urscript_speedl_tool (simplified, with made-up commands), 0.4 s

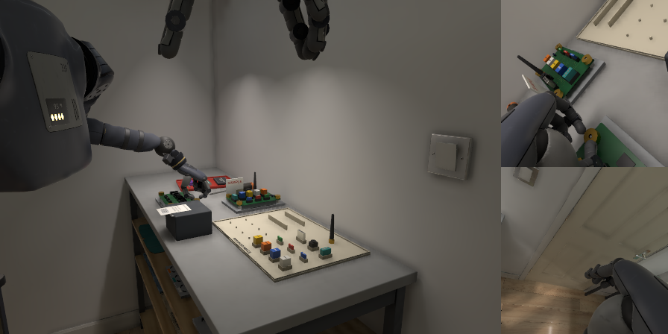R -10 -40 306, 0 100 0, 100 0 6, 96, tips 15 -12 123, 21 106 124, 4 106 125, -13 107 122, -28 104 102. L -197 381 1186, 0 100 0, -99 0 -13, 6, tips 24 -32 107, 18 -61 109, 7 -45 63, -10 -43 56, -22 -41 51. Base. Camera 414, 0 21 98, 100 0 0

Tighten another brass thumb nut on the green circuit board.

right: speedl(in_tool([0.000, 0.000, 0.000, 0.00, 0.00, 0.00]), a=5)
right: rq_move(0)
right: set_thumb([0.000, 0.000, 0.000])
right: set_index([0.000, 0.000, 0.000])
right: set_middle([0.000, 0.000, 0.000])
right: set_ring([0.000, 0.000, 0.000])
right: set_little([0.000, 0.000, 0.000])
left: speedl(in_tool([-0.010, 0.000, -0.005, 0.01, 0.00, -0.03]), a=5)
left: rq_move(255)
left: set_thumb([-0.002, 0.001, 0.000])
left: set_index([0.000, 0.000, 0.000])
left: set_middle([0.000, 0.000, -0.002])
left: set_ring([0.000, 0.000, 0.000])
left: set_little([0.000, 0.000, 0.000])
set_base([0.000, 0.000, 0.000])
